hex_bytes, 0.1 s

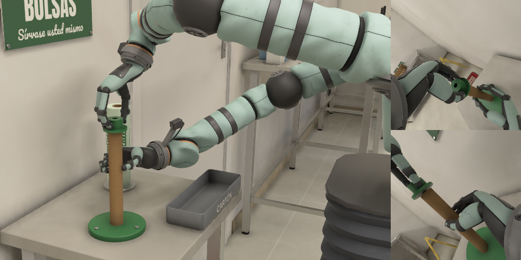R -152 382 988, -20 0 -98, -98 0 20, 22, tips 13 20 105, 18 55 105, 3 55 105. L -153 285 986, 0 100 0, 59 0 80, 28, tips 9 -19 104, 18 -59 105, 3 -60 105. Base. Camera 519, 1 29 96, 100 -2 0

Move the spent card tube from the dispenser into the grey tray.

800800800800800800E8E8008008008008008008008008008008008008008008009AA8008008008008008007FF7EC7FF800800800
